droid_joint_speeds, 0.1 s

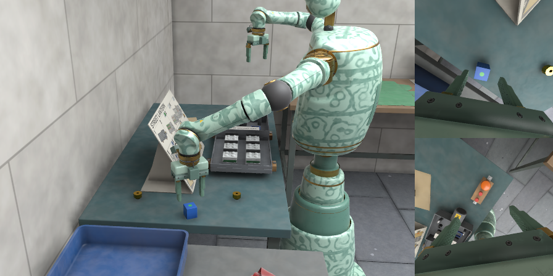R joints 125 71 -111 105 -118 116 -156, 419 -398 309, 1 0 -100, -50 -87 -1, 110. L joints 93 79 -118 69 122 -74 -40, 373 631 77, -1 0 -100, -74 -68 1, 66. Torso joints 399. Base. Camera -99 1760 792, 32 -87 -39, -94 -34 0

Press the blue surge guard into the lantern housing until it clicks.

[0.00, -0.01, 0.00, -0.01, 0.00, 0.00, 0.00, 0.00, 0.00, -0.01, 0.00, -0.01, 0.01, 0.00, 0.00, 0.40, 0.000, 0.000, 0.000, 0.00]
